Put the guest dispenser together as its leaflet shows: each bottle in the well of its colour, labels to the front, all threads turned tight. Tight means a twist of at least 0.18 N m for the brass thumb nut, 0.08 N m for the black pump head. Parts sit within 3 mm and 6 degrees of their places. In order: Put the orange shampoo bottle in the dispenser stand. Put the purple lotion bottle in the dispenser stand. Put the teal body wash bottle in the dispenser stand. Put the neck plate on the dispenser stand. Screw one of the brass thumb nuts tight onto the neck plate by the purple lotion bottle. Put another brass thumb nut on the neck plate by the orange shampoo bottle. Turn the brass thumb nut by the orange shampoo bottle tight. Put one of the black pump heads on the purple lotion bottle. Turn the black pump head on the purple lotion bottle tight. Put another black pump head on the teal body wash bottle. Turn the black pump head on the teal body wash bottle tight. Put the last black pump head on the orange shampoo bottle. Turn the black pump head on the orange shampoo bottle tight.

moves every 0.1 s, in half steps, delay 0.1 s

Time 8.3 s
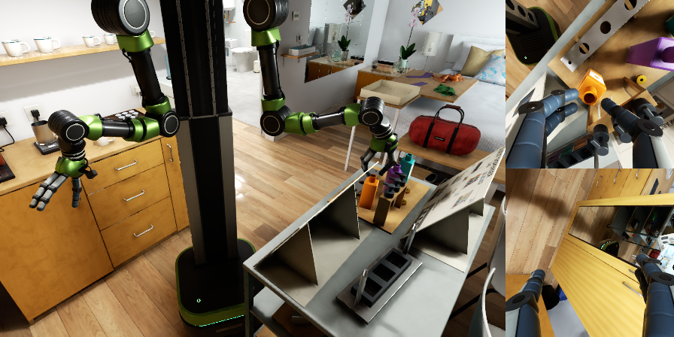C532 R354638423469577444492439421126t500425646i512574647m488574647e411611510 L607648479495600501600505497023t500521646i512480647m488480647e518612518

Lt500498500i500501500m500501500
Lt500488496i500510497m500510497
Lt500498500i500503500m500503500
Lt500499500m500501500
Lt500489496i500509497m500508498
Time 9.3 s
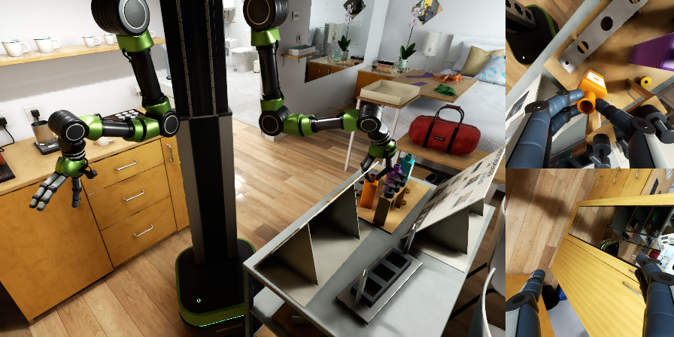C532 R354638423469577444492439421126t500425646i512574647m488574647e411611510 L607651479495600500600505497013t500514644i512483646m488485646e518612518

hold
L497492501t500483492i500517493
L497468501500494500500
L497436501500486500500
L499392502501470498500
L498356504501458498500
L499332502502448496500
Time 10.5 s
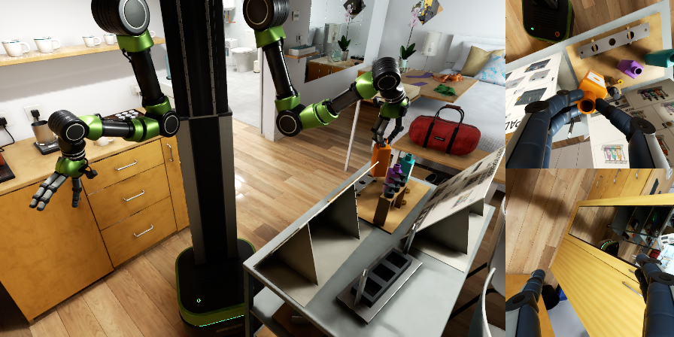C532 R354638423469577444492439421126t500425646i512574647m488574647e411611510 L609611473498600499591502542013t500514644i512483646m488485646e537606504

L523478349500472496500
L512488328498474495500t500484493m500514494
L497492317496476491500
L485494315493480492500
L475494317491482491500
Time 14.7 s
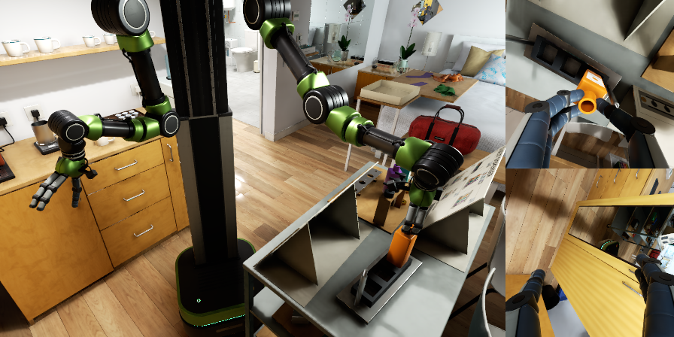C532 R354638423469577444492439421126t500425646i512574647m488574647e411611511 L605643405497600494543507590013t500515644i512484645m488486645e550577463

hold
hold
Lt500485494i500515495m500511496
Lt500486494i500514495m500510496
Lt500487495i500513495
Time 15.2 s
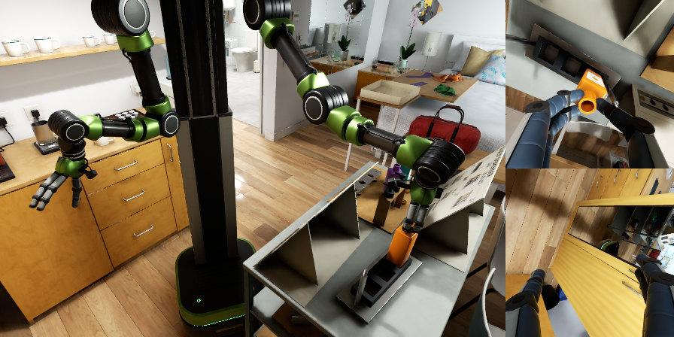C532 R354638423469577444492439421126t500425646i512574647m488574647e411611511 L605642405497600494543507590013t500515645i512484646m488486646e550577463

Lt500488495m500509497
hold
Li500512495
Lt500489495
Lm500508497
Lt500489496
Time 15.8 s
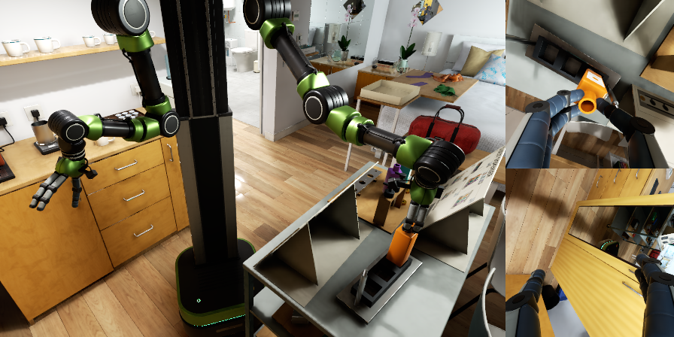C532 R354638423469577444492439421126t500425646i512574647m488574647e411611511 L605642405497600494543507590013t500515645i512484646m488485646e550577463

Lt500487495m500509496
L500498504500502500500t500486495i500513495m500510496
L504500509
L504504509
L502508508
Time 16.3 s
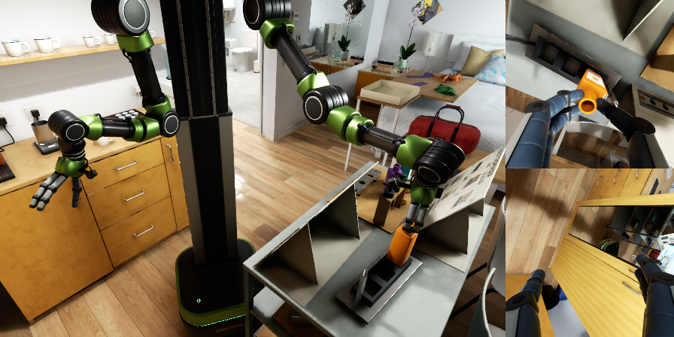C532 R354638423469577444492439421126t500425646i512574647m488574647e411611511 L606642405496600494544507590013t500515645i512484646m488486646e550577464

L500512504
L498514504
L498514504
L498514504
L498512504
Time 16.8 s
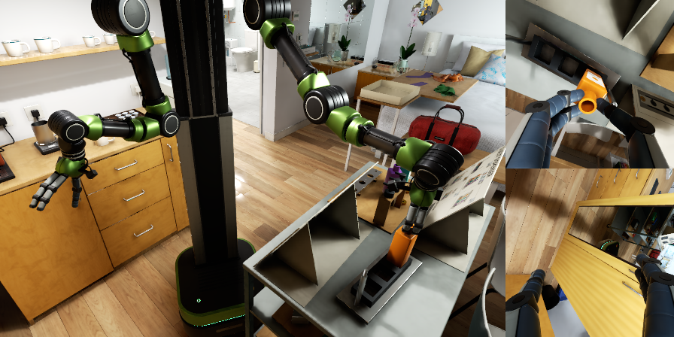C532 R354638423469577444492439421126t500425646i512574647m488574647e411611511 L606645406496600494544507590013t500515645i512484646m488486646e550577463

L496512503t500487495i500512496m500508497
L496512503
L497514501
L499512502
L499514502
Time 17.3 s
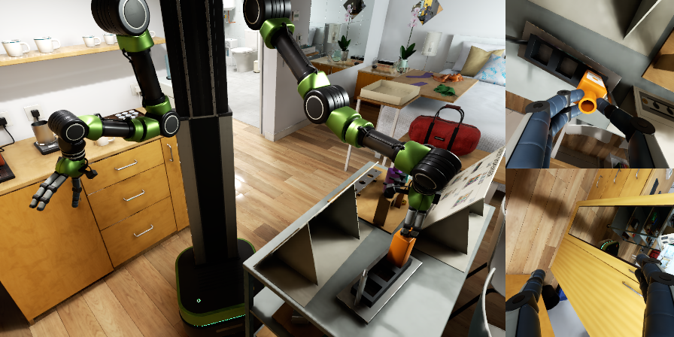C532 R354638423469577444492439421126t500425646i512574647m488574647e411611511 L606648406496600494544507590013t500515645i512484646m488485646e551576463

L498510504
hold
L498502504
hold
hold
hold
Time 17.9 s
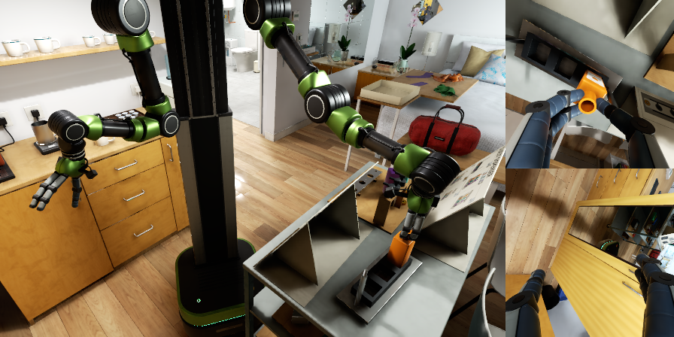C532 R354638423469577444492439421126t500425646i512574647m488574647e411611511 L606650406497600494544507590013t500515645i512484646m488485646e551576463

Lt500493497i500507497m500505498
L499500502501502498500t500499500i500501500m500501500
Lt500501500i500499500m500499500
Lt500503500i500498500m500498500
L496498503500500500500t500504500i500497500m500497500
Lt500506500i500495500m500495500
Li500495500m500494500
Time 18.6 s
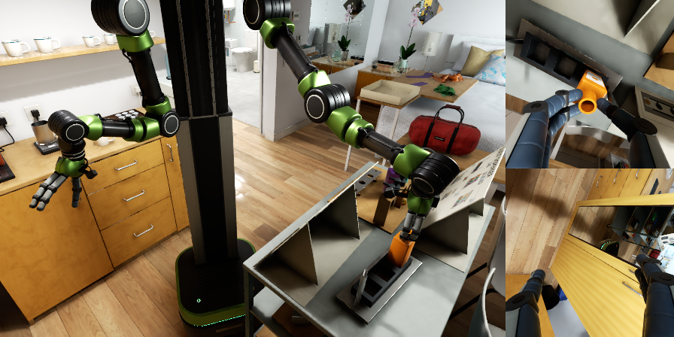C532 R354638423469577444492439421126t500425646i512574647m488574647e411611511 L606650406497600495545506589020t500519645i512481646m488482646e551576463

L499498502
Lt500502500i500499500
hold
hold
L498474504t500504500i500497500m500497500
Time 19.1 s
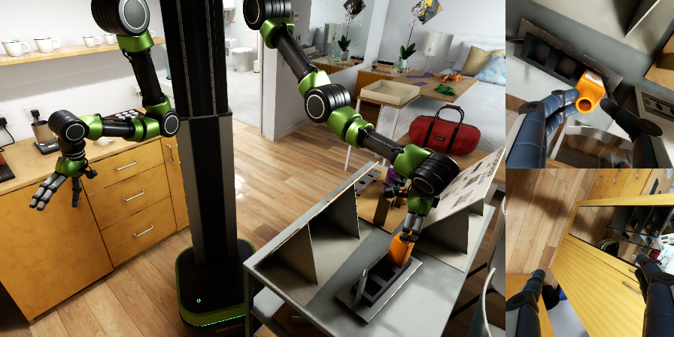C532 R354638423469577444492439421126t500425646i512574647m488574647e411611511 L606650406497600494544506589030t500524645i512477646m488477646e551576462

L498450508500502500500
L504432527501504498500
L513428552
L529438590501504494500
L542452622500502491500
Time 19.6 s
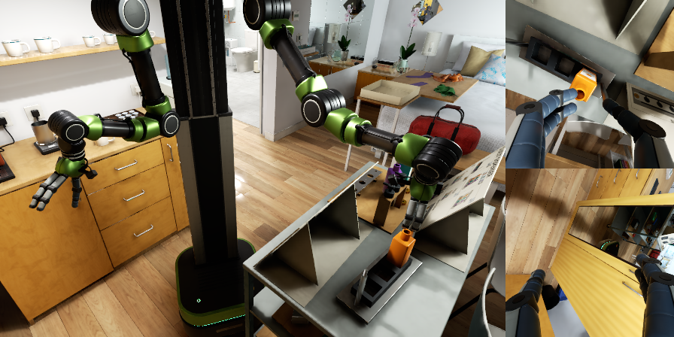C532 R354638423469577444492439421126t500425646i512574647m488574647e411611511 L608639412498600495546506588036t500527645i512474646m488474646e549583469

L552468650501498489500
L558480664503494490500
L557488673506490494500
L556494675506486497500
L555496677504482500500
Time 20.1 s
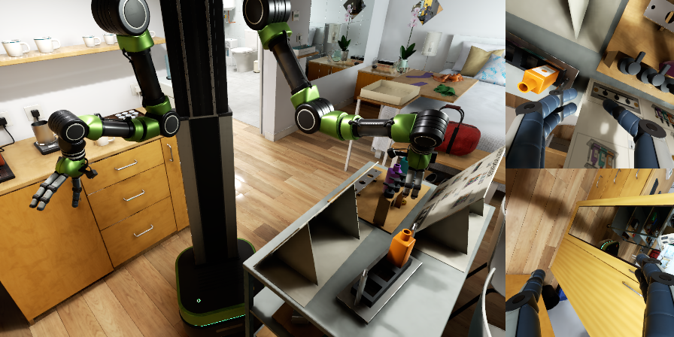C532 R354638423469577444492439421126t500425646i512574647m488574647e411611511 L619635443504600496543502590036t500527645i512474646m488474646e547596487

L554498676501480503500
L553500678500476504500
L551504677499476506500
L550508674498476508500
L547514663498478508500
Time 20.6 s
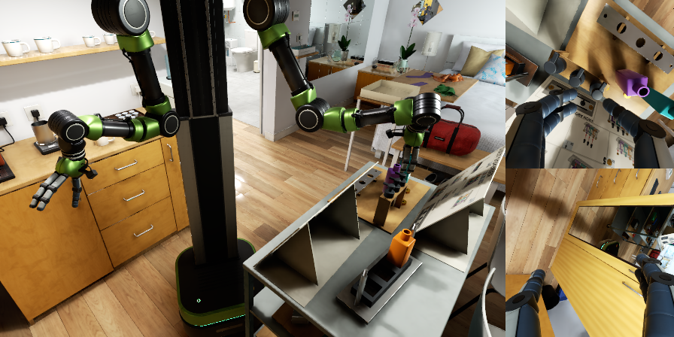C532 R354638423469577444492439421126t500425646i512574647m488574647e411611510 L630636478501600496529504596036t500527645i512474646m488474646e550600502

L540520634498484504500
L527526598499490502500
L514522559
L505512530
hold
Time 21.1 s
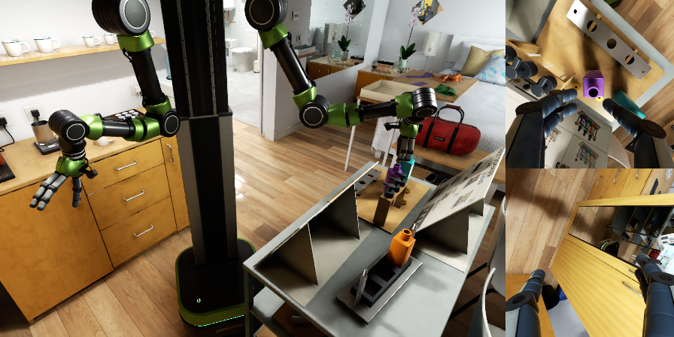C532 R354638423469577444492439421126t500425646i512574647m488574647e411611510 L636640497499600495521505598036t500527645i512474646m488474646e553600509

hold
hold
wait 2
L499522502
L501544503500498500500t500497500i500504500m500503500
L499562502t500489500i500511500m500511500
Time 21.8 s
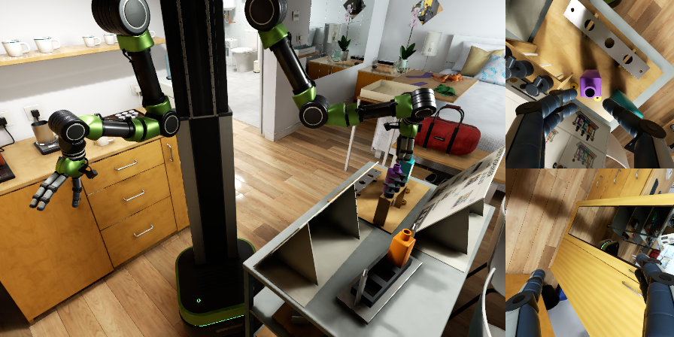C532 R354638423469577444492439421126t500425646i512574647m488574647e411611510 L636642497499600495521505598036t500527645i512474646m488474646e552600509

L499564502t500489500i500511500
L496546503t500498500i500502500m500501500
L496526503t500489496i500509497m500508498
Lt500480491i500516494m500515495
Lt500474487i500521492m500521492
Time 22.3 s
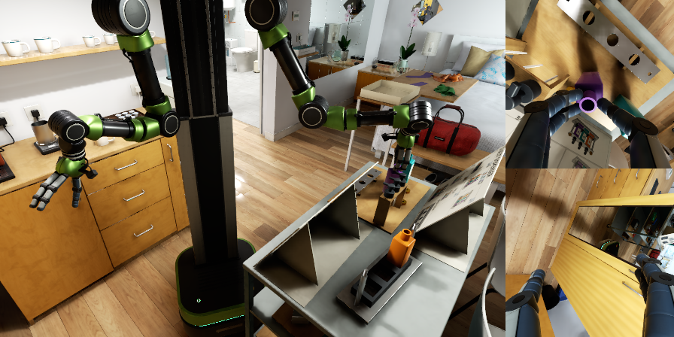C532 R354638423469577444492439421126t500425646i512574647m488574647e411611510 L637651497499600495520505598015t500516644i512484646m488484646e552601509

Li500520491
Lt500478489i500520492
Lt500479490m500517493
Lt500480490i500519492
Lm500516493
hold
Lt500481491
hold
L497494501500498500500
L497470501500492500500
L500440500499484497500
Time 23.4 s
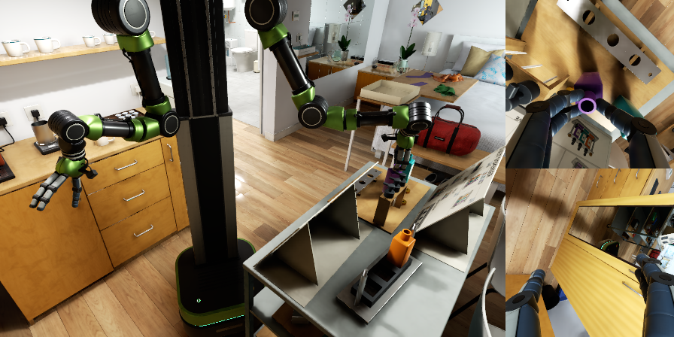C532 R354638423469577444492439421126t500425646i512574647m488574647e411611510 L636651497499600495519505598012t500515643i512484646m488486645e552601509

L509410500500476491500
L517390498499472481500
L524374493498474465500
L525364484498478449500
L516366470497486437500
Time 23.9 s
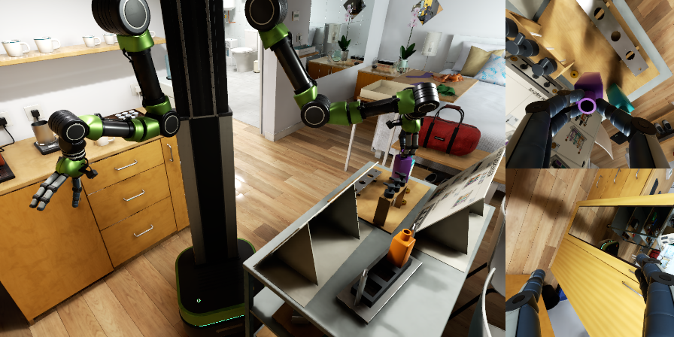C532 R354638423469577444492439421126t500425646i512574647m488574647e411611510 L641630496516599495504504600012t500515643i512484646m488486645e553600508

L502374458495492429500
L483386434487492430500
L466400411474486434500
L451422383452478445500
L439446359432474457500
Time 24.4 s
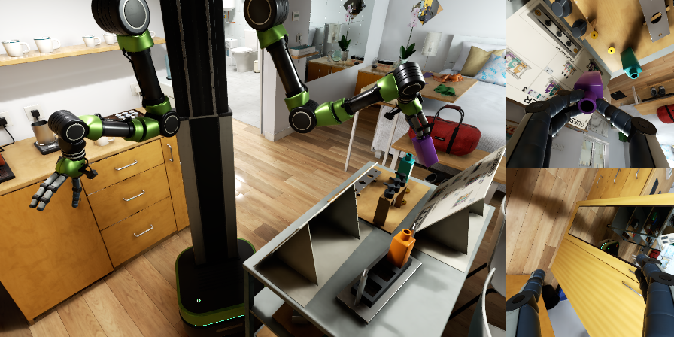C532 R354638423469577444492439421126t500425646i512574647m488574647e411611510 L639608482558580488498516599012t500515643i512484646m488486645e542605506

L432468346411470475500
L430486343396466490500
L431494352389460509500
L432498364387456526500
L434500377391452544500
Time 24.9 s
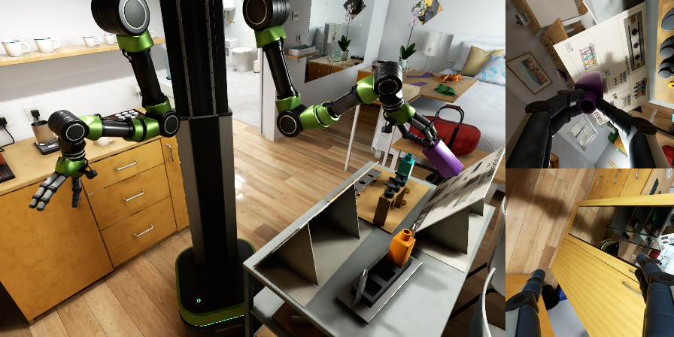C532 R354638423469577444492439421126t500425646i512574647m488574647e411611510 L627603451571556459479574565012t500515643i512484646m488486645e533607505

L435500384398452559500
L434498386407452573500
L429498383416452585500
L417496374431454595500
L408494367447458603500
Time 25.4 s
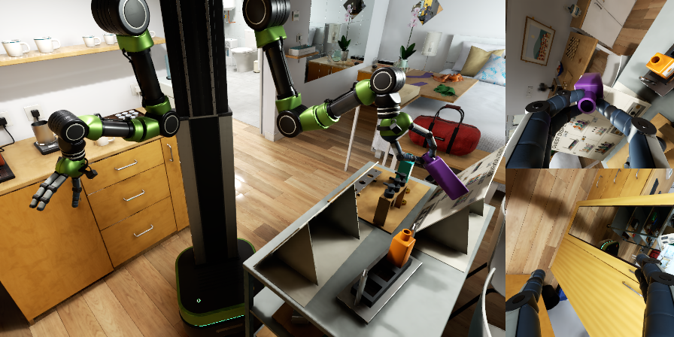C532 R354638423469577444492439421126t500425646i512574647m488574647e411611510 L613603427562558447431572499012t500515643i512484646m488486645e535606502

L399492358468464603500
L395492352486472599500
L396498350504476586500
L403506354519480571500
L418522373534484555500
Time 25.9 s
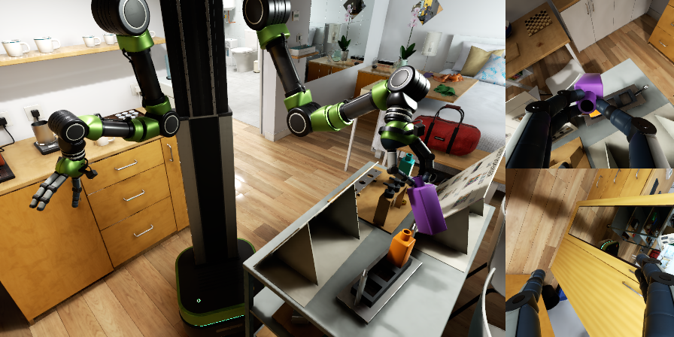C532 R354638423469577444492439421126t500425646i512574647m488574647e411611510 L593604398529582451405518474012t500515643i512484646m488486645e543597485

L430542397545488542500
L437572428561488535500t500482492
L438600451569486532500
L443628470560472527500
L456644481546456520500
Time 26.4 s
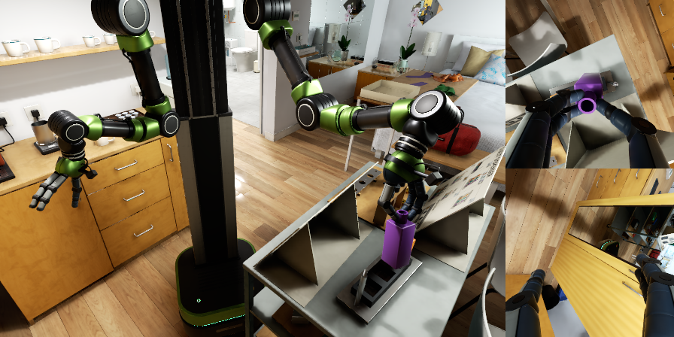C532 R354638423469577444492439421126t500425646i512574647m488574647e411611511 L580620383508599489406504467012t500515643i512484646m488486645e546582465

L472634489526450511500
L485608494512454504500
L494568499503468499500
hold
L499512502
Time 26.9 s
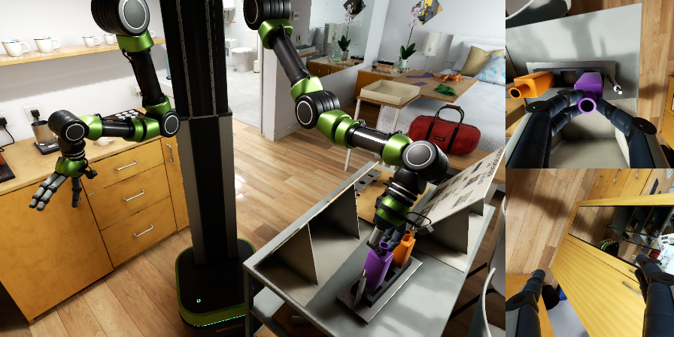C532 R354638423469577444492439421126t500425646i512574647m488574647e411611511 L577640381504600503417505444012t500515643i512484646m488486645e544581463

hold
L499500502
hold
hold
hold
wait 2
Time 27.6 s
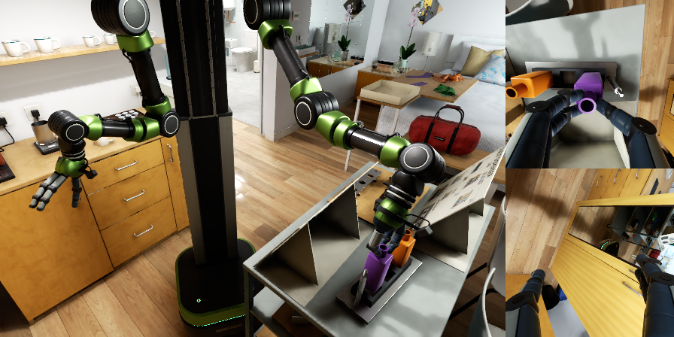C532 R354638423469577444492439421126t500425646i512574647m488574647e411611511 L577641381505600503418506443012t500515643i512484646m488486645e544582464

hold
L499500502500506500500
L501502503500510500500
L501506503
L500508504
L498512504
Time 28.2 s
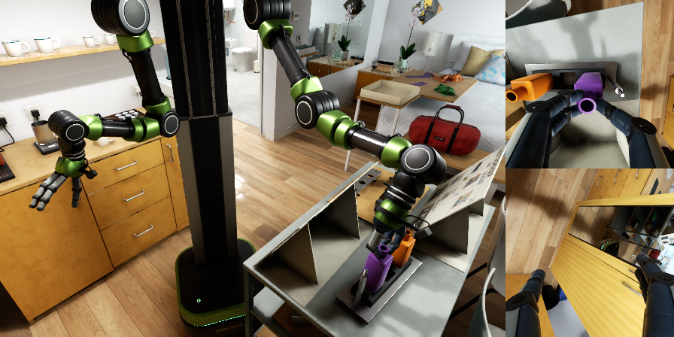C532 R354638423469577444492439421126t500425646i512574647m488574647e411611511 L577642381505600503416506446012t500515643i512484646m488486645e544581463

L498512504
L499514502
L499512502
L499514502
L498512504
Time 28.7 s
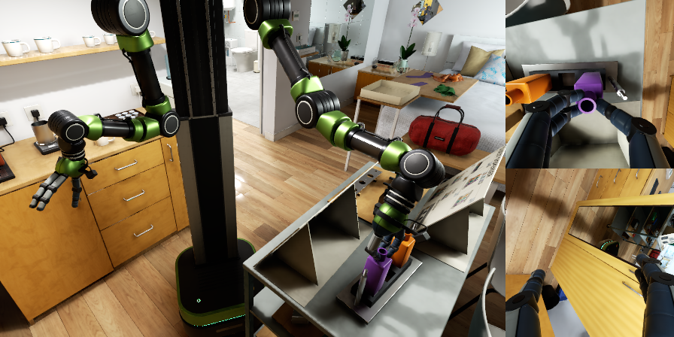C532 R354638423469577444492439421126t500425646i512574647m488574647e411611511 L577645381505600503416506447012t500515643i512484646m488486645e544581463

L498514504
L498514504
L498514504t500483493i500520491
L499512502
L499512502
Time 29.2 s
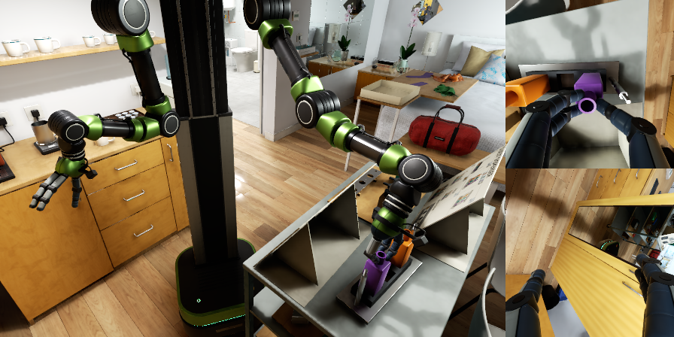C532 R354638423469577444492439421126t500425646i512574647m488574647e411611511 L577648381505600503416506447013t500515644i512485645m488486645e544580463

L499512502
L499510502
Li500518492
hold
hold
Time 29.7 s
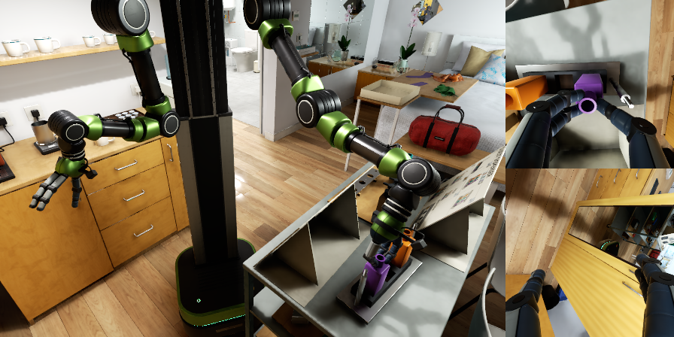C532 R354638423469577444492439421126t500425646i512574647m488574647e411611511 L577650381505600503416506447013t500516644i512485646m488486645e545580462

Lt500484494i500517493m500514494
Lt500492497i500509497m500507497
L498498504500502500500t500500499i500499500m500499500
Lt500501500i500498500m500498500
Lt500502500i500497500m500497500
L499498502t500503500i500497500m500497500
hold
Lt500502500
hold
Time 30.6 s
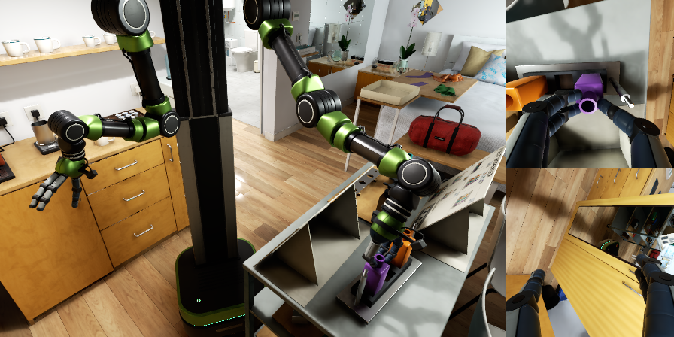C532 R354638423469577444492439421126t500425646i512574647m488574647e411611511 L577650381505600503415506447022t500520644i512480646m488481646e545580462

Lt500502500i500498500m500498500
Lt500503501m500497501
L498494504t500506501i500494501m500494501
L498474504m500494501
L502450508t500504501
L515434528
L529430556499498502500
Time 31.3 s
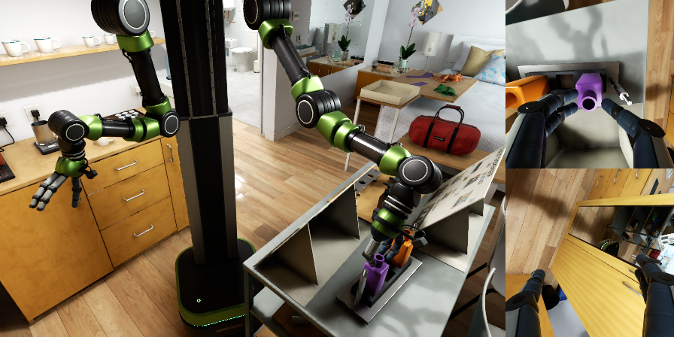C532 R354638423469577444492439421126t500425646i512574647m488574647e411611511 L577646382505600503415506448034t500526645i512475647m488475647e544581464

L552440593498496504500
L571454626498492504500
L584470649500488504500
L590482659500484504500
L593492662498482504500
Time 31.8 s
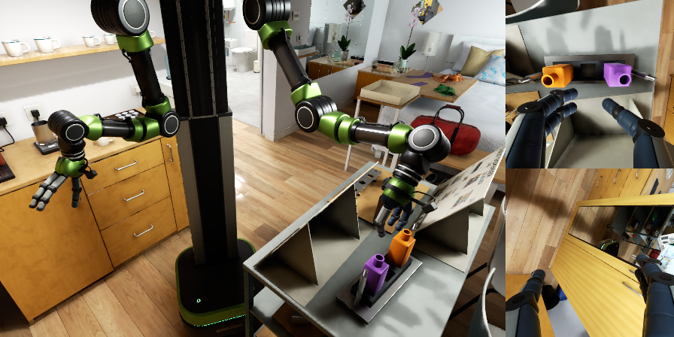C532 R354638423469577444492439421126t500425646i512574647m488574647e411611511 L589636402503600501418503444035t500527646i512474647m488474647e547591479

L594498663497480501500
L595500662496476500500
L598500661493472496500
L599498659491470495500
L598498661492470494500
